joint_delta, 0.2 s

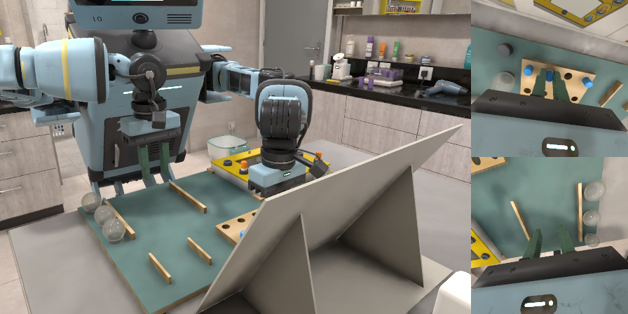R joints 140 33 -99 113 106 -85 75, 446 -116 119, 0 0 -100, 5 -100 0, 32. L joints 120 4 -88 48 89 -91 47, 647 53 45, 0 0 -100, 6 -100 0, 15. Torso joints 359. Base. Camera 1111 -360 420, -77 52 -37, 56 83 0

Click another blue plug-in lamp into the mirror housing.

R500499500500500500501500 L522525516539507471515492
